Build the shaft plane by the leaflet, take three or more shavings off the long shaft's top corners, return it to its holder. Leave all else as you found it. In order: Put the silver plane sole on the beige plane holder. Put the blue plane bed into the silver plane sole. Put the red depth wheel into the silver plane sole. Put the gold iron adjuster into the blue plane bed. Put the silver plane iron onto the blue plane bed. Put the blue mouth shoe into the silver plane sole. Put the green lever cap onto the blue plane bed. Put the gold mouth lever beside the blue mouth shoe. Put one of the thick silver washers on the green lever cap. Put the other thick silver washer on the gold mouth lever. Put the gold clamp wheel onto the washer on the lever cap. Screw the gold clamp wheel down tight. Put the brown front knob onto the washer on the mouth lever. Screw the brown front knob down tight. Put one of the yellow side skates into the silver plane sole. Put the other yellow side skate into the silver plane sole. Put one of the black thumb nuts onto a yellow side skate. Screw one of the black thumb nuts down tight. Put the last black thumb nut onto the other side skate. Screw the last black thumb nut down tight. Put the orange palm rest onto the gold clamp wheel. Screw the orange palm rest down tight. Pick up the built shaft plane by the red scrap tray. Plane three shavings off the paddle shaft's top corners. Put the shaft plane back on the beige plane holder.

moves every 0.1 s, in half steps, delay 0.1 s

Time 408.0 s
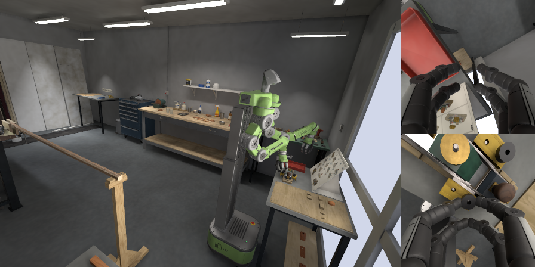C518 R688680579510598485511484402017t517485646i518518646m482505642r482495642e617630547 L773658644499600500589501546026t518521646i518479647m482479647r482521647e701622634

R496498505510544494500
R498498504512544493500
R500498504509542492500
R502496503508538493500i499462477
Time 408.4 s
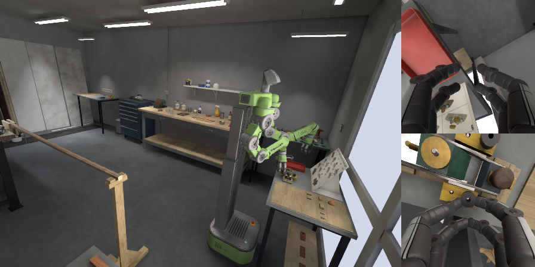C518 R687680581510599489480491403014t517486646i518515645m482505642r482495642e617632547 L772658644500600500589500546026t518521646i518479647m482479647r482521647e701622634

R505496501506526494500i499463478
R504496500502512496500
R503494498501504497500
Ri499463478
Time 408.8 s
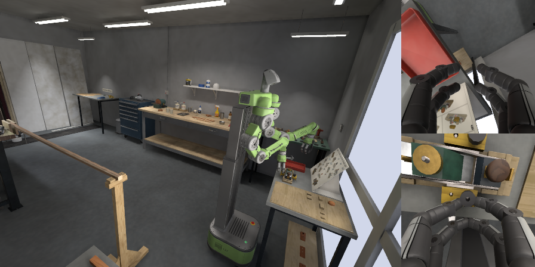C518 R687681581510599491465495407013t517486646i518515645m482505642r482495642e617634547 L772658644500600500589500546026t518521646i518479647m482479647r482521647e701622634

Ri499463478
Rt501515494i499480491m500486493r500515493
Rt500501500i500499500m500499500r500501500
Rt500499500i500501500m500501500r500499500
Rt500499500i500501500m500501500r500499500
Rt501499499i500501499m500501499r500499499
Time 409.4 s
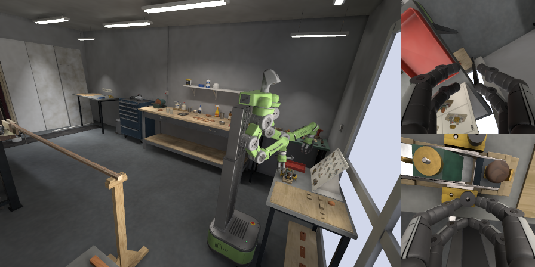C518 R687680581510599491464495407018t516483647i518517646m482507643r482493643e617634547 L772658644500600500589500546026t518521646i518479647m482479647r482521647e701622634

R501498497t501499499i500501499m500502499r500498499
Rt501495500i500505500m500509502r500491502
Rt502494500i500506501m500512503r500488503
Ri500504501m500512504r500489503
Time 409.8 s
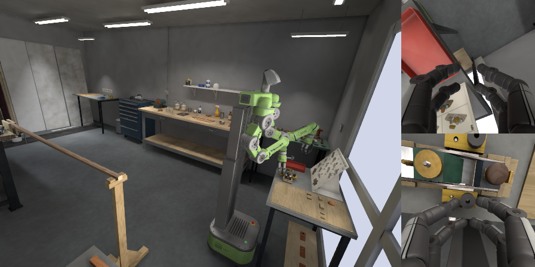C518 R688680581511599491464495407025t517479646i518520646m482511643r482488643e617634547 L773658644499600500589501546026t518521646i518479647m482479647r482521647e701622634

Rt501499500i500501500r500492502
R497498499497486502500t500501500i500499500m500505501
R497498495491460505500
R498498492486440508500
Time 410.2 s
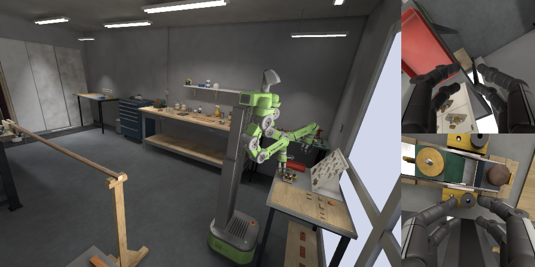C518 R688680581510599490472493404030t518477646i518523646m482521646r482479646e617633547 L772658644500600500589500546026t518521646i518479647m482479647r482521647e701622634

R499498489481426511500
R499498489481424511500
R499498489483430510500
R499498494488450507500
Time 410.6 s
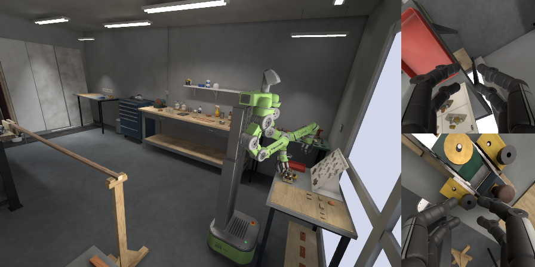C518 R688680579510598482526480406029t518477646i518522646m482522646r482478646e618630548 L772658644499600500589500546026t518521646i518479647m482479647r482521647e701622634

R498498497495478503500
hold
hold
Rt500502500i500498500m500499500r500502500
Rt500504500i500496500m500496500r500504500
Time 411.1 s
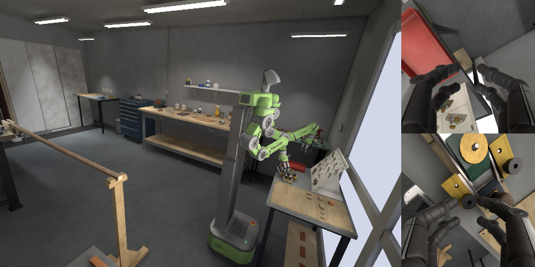C518 R688680578511597480541477412029t518477646i518522646m482522646r482478646e618628548 L772658644499600500589500546026t518521646i518479647m482479647r482521647e701622634

Rt500504500
Rt500504500i500496500r500504500
Rt500504500i500501500m500496500r500504500
Rt500504500r500504500
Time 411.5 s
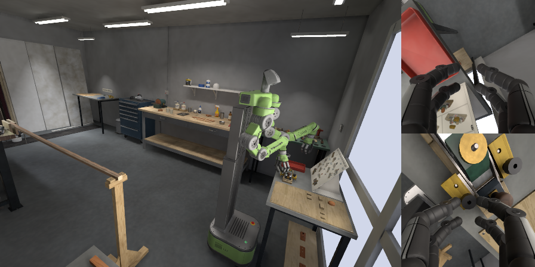C518 R688680578511597480541477412022t518482646i518520647m482519646r482482646e618628548 L772658644500600500589500546026t518521646i518479647m482479647r482521647e701622634

Rt500499500m500496500r500504500
Rm500496500r500504500
Rr500504501
Rm500496500r500504500
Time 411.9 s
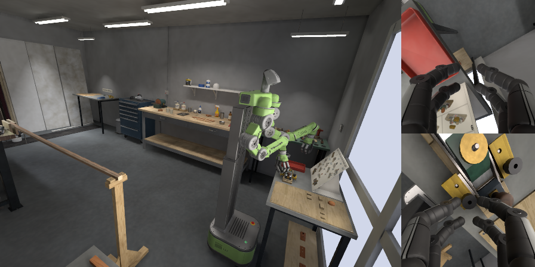C518 R688680578511597480541477412024t518482646i518521647m482514646r482487646e618628548 L772658644500600500589500546026t518521646i518479647m482479647r482521647e701622634

Rr500505500
Rm500496501r500505500
Rm500496500r500505500
Rm500496500r500505500
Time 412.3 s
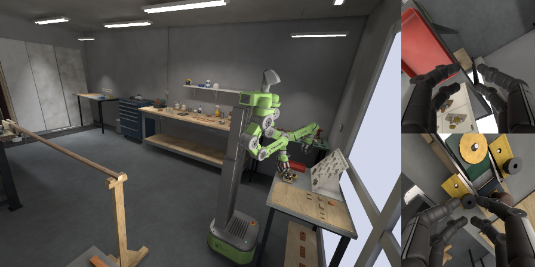C518 R688680578511597480541477412024t518481646i518521646m482511647r482492647e618628548 L772658644500600500589500546026t518521646i518479647m482479647r482521647e701622634

Rm500495500
Rm500495500r500502500
Rt500506498i500491497m500492496r500509495
Rt500517493i500475490m500477486r500525485
Rt500504500i500501500m500497499r500502499
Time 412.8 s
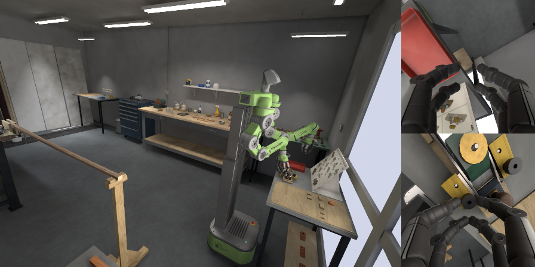C518 R688680578511597480541477412020t518483646i518520646m482507647r482495647e618628548 L772658644499600500589500546026t518521646i518479647m482479647r482521647e701622634

Rt500507497i500488496m500485493r500514493
Rt500517492i500473488m500472484r500528483
Rt500526486i500461478m500461472r500539471
hold
Ri500462478
Rm500462472
R498498501502512496500
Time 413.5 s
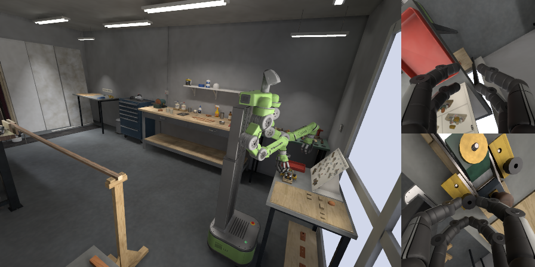C518 R688680578511597480541478412016t518486645i518518646m482505646r482496646e618628548 L772658644499600500589500546026t518521646i518479647m482479647r482521647e701622634

R497500502506526494500
R496500505508536493500
R496500505510540494500
R496500505510542494500
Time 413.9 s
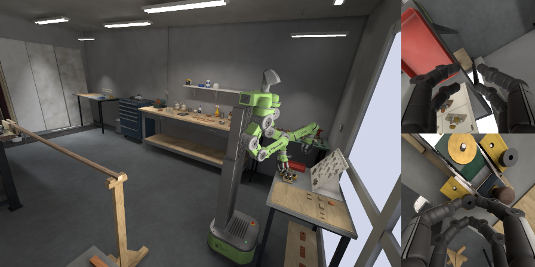C518 R688680579510598483521481404016t517486645i518518646m482505646r482496646e618630548 L772658644499600500589500546026t518521646i518479647m482479647r482521647e701622634

R496500505510544494500
R496500505509540495500
R498498504506532494500
R497498502504520495500
